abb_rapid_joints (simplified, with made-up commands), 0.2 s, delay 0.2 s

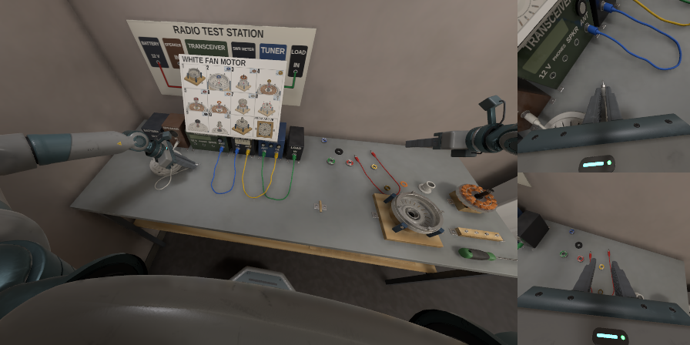R joints 110 79 -119 113 -112 43 34, 645 -469 230, 65 12 -75, 18 -98 0, 37. L joints 75 71 -106 98 -78 32 -38, 586 403 17, 32 -42 -85, -80 -60 0, 11. Torso joints 745. Base. Camera 127 11 661, 58 9 -81, 15 -99 0
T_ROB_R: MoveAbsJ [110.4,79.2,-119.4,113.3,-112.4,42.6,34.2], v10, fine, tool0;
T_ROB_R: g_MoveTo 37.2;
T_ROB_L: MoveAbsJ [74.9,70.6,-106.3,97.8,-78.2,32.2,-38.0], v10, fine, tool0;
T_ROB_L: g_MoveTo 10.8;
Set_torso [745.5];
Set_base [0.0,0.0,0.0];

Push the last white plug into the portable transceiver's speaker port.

T_ROB_L: MoveAbsJ [79.3,71.9,-108.0,105.6,-96.1,31.3,-9.6], v200, fine, tool0;
T_ROB_L: g_MoveTo 0.0;
Set_base [-0.1,0.0,0.0];
